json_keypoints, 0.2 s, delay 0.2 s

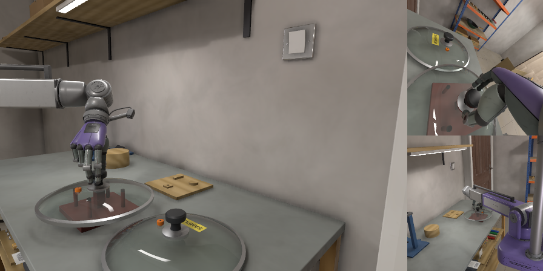R 578 -392 104, 0 0 -100, -53 -85 0, 57, tips 16 11 122, 23 84 123, 6 82 123, -8 30 72, -18 31 65. Base. Camera 381 -1052 309, 63 76 -15, 78 -63 2
{"arm": {"points": [577.7, -391.9, 223.6, 598.7, -359.0, 103.7, 557.9, -424.8, 103.5], "thumb": [15.8, 10.6, 121.9], "index": [23.4, 83.5, 122.6], "middle": [5.9, 82.4, 122.6], "ring": [-8.4, 29.8, 72.3], "little": [-18.0, 30.7, 64.7]}, "base": [0.0, 0.0, 0.000]}

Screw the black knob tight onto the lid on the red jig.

{"arm": {"points": [576.7, -391.3, 250.1, 596.7, -358.4, 130.2, 557.5, -424.1, 130.0], "thumb": [15.7, 11.4, 121.9], "index": [23.6, 82.9, 122.9], "middle": [6.3, 82.5, 122.6], "ring": [-8.2, 30.6, 77.4], "little": [-18.1, 32.7, 68.7]}, "base": [0.0, -0.2, 0.000]}
